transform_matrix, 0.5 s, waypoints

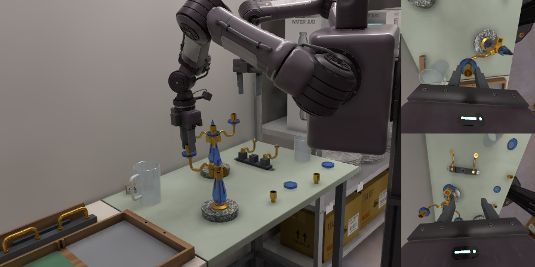R 441 -363 316, -1 0 -100, -99 14 1, 62. L 516 -15 213, -3 -1 -100, -85 52 2, 31. Base. Camera -75 1038 638, 44 -85 -30, -89 -44 -6
right matrix: -0.141 -0.990 -0.005 0.441 -0.990 0.141 -0.001 -0.363 0.002 0.005 -1.000 0.316; gripper: 0.062
left matrix: -0.522 -0.853 -0.029 0.516 -0.853 0.522 -0.009 -0.015 0.023 0.020 -1.000 0.213; gripper: 0.031
base: 0.000 0.000 0.000

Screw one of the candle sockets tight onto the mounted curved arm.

right matrix: -0.141 -0.990 -0.006 0.441 -0.990 0.141 -0.001 -0.363 0.002 0.006 -1.000 0.316
left matrix: 0.504 -0.863 -0.029 0.516 -0.863 -0.504 -0.011 -0.015 -0.005 0.031 -1.000 0.212
